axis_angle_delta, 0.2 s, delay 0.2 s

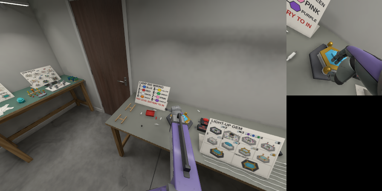R 619 -299 970, 1 0 -100, 64 -77 0, 35, tips 14 22 122, 24 72 123, 6 72 123, -9 32 79, -18 32 70. Base. Camera 42 152 1703, 80 -17 -57, -21 -98 0

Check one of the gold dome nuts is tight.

position: 0.1 0.1 -1.1; gripper: 3.5; thumb: 0.0 0.0 0.0; index: 0.0 0.0 0.0; middle: 0.0 0.1 0.0; ring: 0.0 0.0 0.0; little: 0.0 0.0 0.0
base: 0.0 0.0 0.0
